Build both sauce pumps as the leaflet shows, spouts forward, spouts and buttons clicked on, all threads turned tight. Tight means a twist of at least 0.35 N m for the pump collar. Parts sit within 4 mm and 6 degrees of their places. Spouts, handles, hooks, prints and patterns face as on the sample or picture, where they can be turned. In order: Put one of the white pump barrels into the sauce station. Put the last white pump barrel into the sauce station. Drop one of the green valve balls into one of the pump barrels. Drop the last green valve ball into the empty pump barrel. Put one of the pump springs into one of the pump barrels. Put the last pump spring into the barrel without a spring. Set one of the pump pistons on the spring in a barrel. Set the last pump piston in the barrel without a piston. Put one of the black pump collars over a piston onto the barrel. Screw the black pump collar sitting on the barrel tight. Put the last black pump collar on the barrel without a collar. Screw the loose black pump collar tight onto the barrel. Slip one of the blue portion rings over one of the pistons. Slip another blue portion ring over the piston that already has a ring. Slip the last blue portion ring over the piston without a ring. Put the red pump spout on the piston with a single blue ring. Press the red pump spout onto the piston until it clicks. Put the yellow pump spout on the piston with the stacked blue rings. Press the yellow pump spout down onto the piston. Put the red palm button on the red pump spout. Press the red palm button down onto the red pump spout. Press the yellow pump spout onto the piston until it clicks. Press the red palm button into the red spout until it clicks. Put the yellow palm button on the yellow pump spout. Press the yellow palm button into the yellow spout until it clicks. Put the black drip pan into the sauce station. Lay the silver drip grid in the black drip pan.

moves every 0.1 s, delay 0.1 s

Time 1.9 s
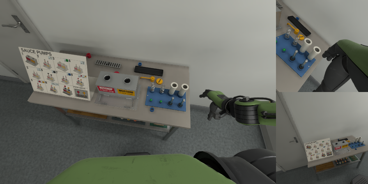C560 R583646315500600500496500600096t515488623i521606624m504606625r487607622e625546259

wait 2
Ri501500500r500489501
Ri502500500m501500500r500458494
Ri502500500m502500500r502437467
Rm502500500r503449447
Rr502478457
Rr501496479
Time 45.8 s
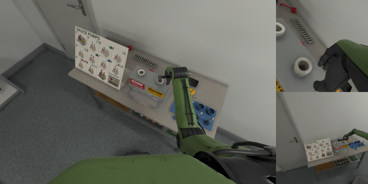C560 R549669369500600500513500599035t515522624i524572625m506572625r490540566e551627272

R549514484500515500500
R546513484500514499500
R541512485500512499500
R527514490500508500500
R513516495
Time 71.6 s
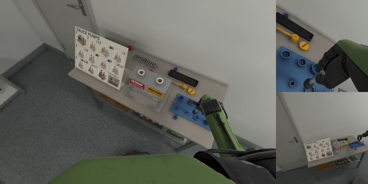C560 R586675332501600500556499583006t515536624i524556625m506558625r490543556e582623237

R462477529500487499500
R463476529500487500500
R463476529500488500500
R462476530499488501500t501509498i499496499
R462477530499488501500
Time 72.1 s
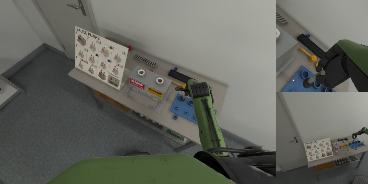C560 R566662348502600500535499594005t515536624i524556625m506558625r490543556e566629253

R462477529499487501500
R462478528499487501500t500506498i499497499m500497499
R461479528499487501500t500504499
R460481529500486501500t500503499i500498499m500498499r500499501
R459484530501486501500t500502499i500499499r500499502
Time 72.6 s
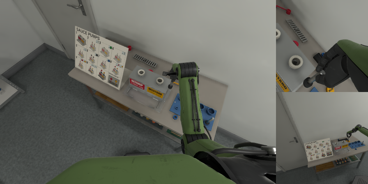C560 R548651362501600499513501599006t515536624i523556625m506558625r490543556e553628268

R458488530501486501500t500501499m500499499r500499503
R458491531501486501500r500499504
R458494531500487501500t500505499m500498499
R457497531500487501500t501510497i499496499m500496498r499500500
R457500529501487501500t501514495i499494498m500493497r500501498
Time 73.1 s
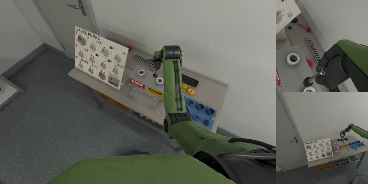C560 R523646381500600499485501599006t515536624i524556625m506558625r490541561e534618288

R459503526501488500500t501513496
R462507521501490500500t501511496r500501497
R473511514501494500500t501510497
R486513506500497500500t500509497m500494497r500501498
R495509502i499495499m500495498
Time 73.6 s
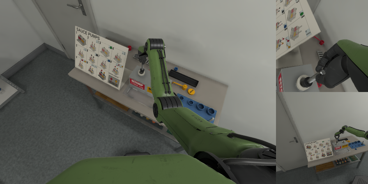C560 R507650390500600499470501595005t516537624i524556625m506558625r490543557e527610296

R498503500t500506498i499497499m500496498r500500499
Rt500507498
R500500499501500500500
Rt500507498
hold
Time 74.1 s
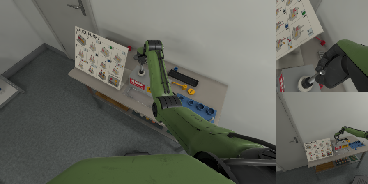C560 R506652391500600500469500595006t515536624i524556625m507558625r490543556e527610297

hold
R500503500500501501500
R500506500501502501500
R500510500501502501500
R500511500
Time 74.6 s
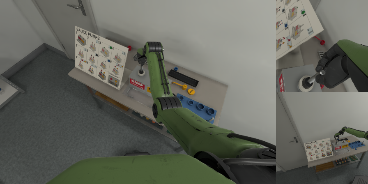C560 R506653391499600501471499596006t515536624i524556625m507558625r490543556e527610296

R500512500
R500512500
R500509500
hold
Rt501508498
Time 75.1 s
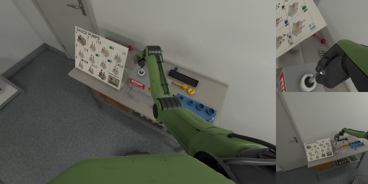C560 R506658391499600501472498596006t515536624i524556625m506558625r490543556e527611296

hold
Rt501506498m499497499
Rt500502500i500499500m500499500
Rt500499500i500501500m500501500
Rt500498500i500502500m501502500
Rt500497500i500504500m500504500
Rt500496500i500505500m500504500
Rt500494500i500508500m500506500r500498504
R500500499r500499505
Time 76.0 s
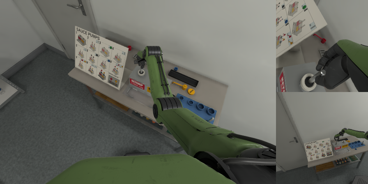C560 R506659391499600501471499596015t515532624i524561625m507562625r490543556e527611296

Rr500499505
R500500500r500499506
hold
Rr500499504
R500498500
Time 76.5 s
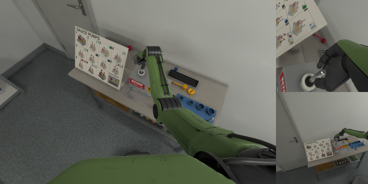C560 R506659391499600501471499596023t515528624i524566625m507566625r490541564e527611296

R500490500
R502482499
R515481493500504501500
R530487486500509501500
R540496479499512502500
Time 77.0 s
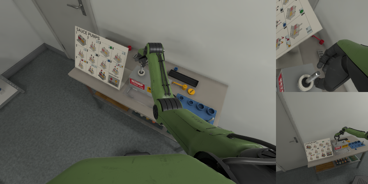C560 R511652389498600501476498597023t515528624i524566625m507566625r490540566e530614292

R544503475499514502500
R544508473499514501500
R543509472499514501500
R542510472499515501500
R542511471499514500500
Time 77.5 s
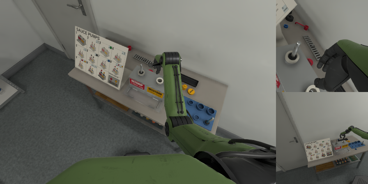C560 R531654376496600501499499600023t515528624i524566625m507566625r490540566e540623281

R542512471499514500500
R542512471499515500500
R542513471499515500500
R541513471499514499500
R541512471499514499500
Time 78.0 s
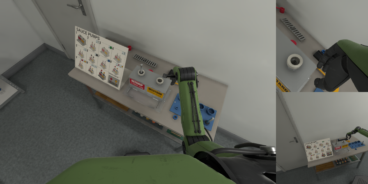C560 R556661359496600501530501596023t515528624i524566625m507566625r490540566e559629261

R541511470500514499500
R541510469500514499500
R541509469500514499500
R540509468500514499500
R540510468500514499500
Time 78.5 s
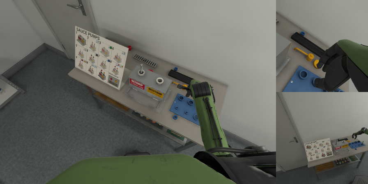C560 R578667342498600502554500584023t515528624i524566625m507566625r490540566e577626245

R540510468500515499500
R540510468500515499500
R540510469499516499500
R539511470499516498500
R537513472499514498500
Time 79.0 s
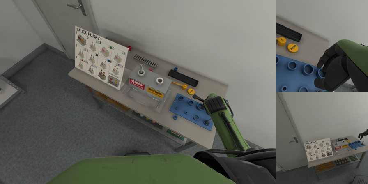C560 R599673325500600502576498565023t515528624i524566625m507566625r490540566e593616233

R532514476499510498500
R522515484500505499500
R513514491500501500500
R505509496
hold
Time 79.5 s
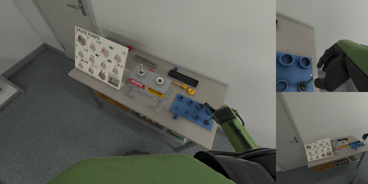C560 R612680315502600501583498556023t515528624i524566625m507566625r490540566e597612229

hold
hold
R501506500500498500500
R501513501499496501500
R500517500499496501500
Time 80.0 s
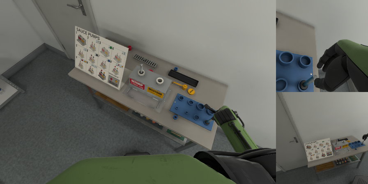C560 R612684315501600500581499558023t515528624i524566625m507566625r490540566e596613229

R500517500500496501500
R500515500500496501500
R500512500500497500500
R500506500500498500500
hold
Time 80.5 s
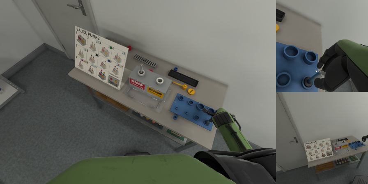C560 R612691315500600500578500563023t515528624i524566625m507566625r490540566e593616229

R500500500
hold
Rt500503500i500497500m500497500
Rt500504500i500496500m500496500
Ri500496500
Rt500503500i500496500m500496500
Rt500503500i500496500m500496500
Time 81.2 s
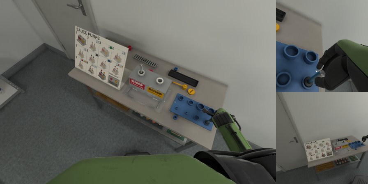C560 R612691315500600500577500563016t515531624i524562625m507562625r490540566e593616229

Rt500503500i500496500m500496500
Rt500503500
Rt500508498i499496499m499497499r500500499
Rt501516494i498493497m499493497r500500497
Rt501512496i498495498m499494497
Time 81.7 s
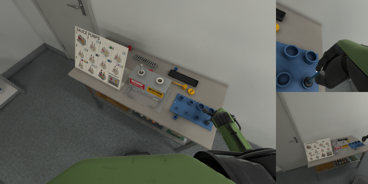C560 R612691315500600500577500563007t515536624i524557625m506559625r490540565e593616229

Rt501511496i499495498m500493497r500500497
Rr500500497
Rt501512496i499494498m500492497
Rt500511496r500500497
hold
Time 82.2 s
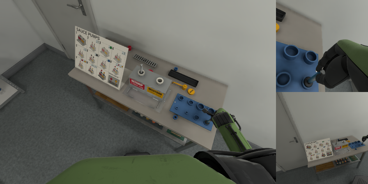C560 R613691315500600500577500563005t516537623i523556624m506558625r490540560e593616229

Rt500510497i499495499m499494497r500501497
R500498500500501500500t500509497i499496499
R500493500500503500500r500501498
R499487500500506500500t500508498i499497499m500495498r500501498
R497482502500507500500r500501499
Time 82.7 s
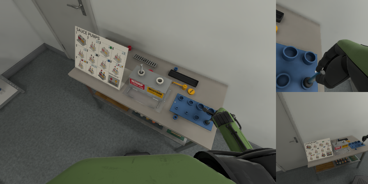C560 R613689315500600500579500561005t515536624i523556625m506558625r490541557e593615229

R493478505500505499500t500507498m500496498r500502499
R482477514500499500500i500497499
R471478522500492500500t500508497
R464480527500487500500
R462483530500485500500t500509497i499496499m500494498
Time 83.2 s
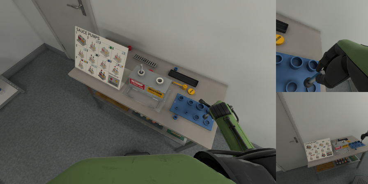C560 R603677322500600500578499562006t515536624i524556625m506558625r490543556e593616232

R462484531500485500500
R462484531500485500500t500511497i499495498m500493497
R461484531500485500500t500510497
R461483530499486501500t499509497i499496498m500494497
R460482529500486501500t499508497i499497499m500495498
